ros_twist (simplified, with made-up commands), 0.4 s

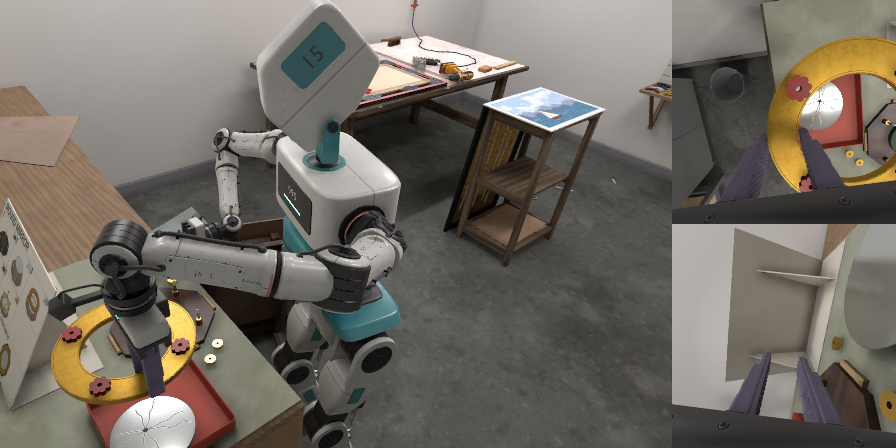R 480 -198 123, 96 27 -2, -2 0 -100, 36. L 535 344 310, 0 0 -100, 25 -97 0, 43. Base. Camera 533 903 969, -41 -72 -56, -89 45 7

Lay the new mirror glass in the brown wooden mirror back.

right_twist: {linear: {x: -0.141, y: -0.282, z: -0.048}, angular: {x: 0.00, y: -0.01, z: 0.17}}
right_gripper: {position: 0.036}
left_twist: {linear: {x: 0.000, y: 0.000, z: 0.000}, angular: {x: 0.00, y: 0.00, z: 0.00}}
left_gripper: {position: 0.033}
cmd_vel: {linear: {x: 0.000, y: 0.000}, angular: {z: 0.000}}
